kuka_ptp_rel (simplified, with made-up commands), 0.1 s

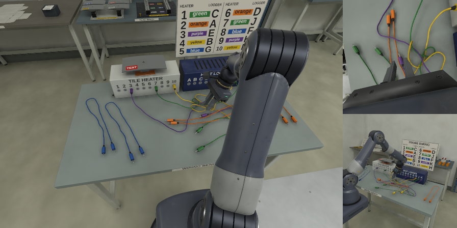R joints 22 42 77 20 73 -128, 513 -91 77, -5 37 -93, 99 14 0, 22. Torso joints 447. Base. Head -9 50. Camera 16 160 648, 63 -11 -77, -15 -99 1

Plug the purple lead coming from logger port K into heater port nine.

PTP_REL {A1 0.13, A2 1.09, A3 -0.21, A4 0.23, A5 -0.14, A6 -0.97}
GRIP(18.5)
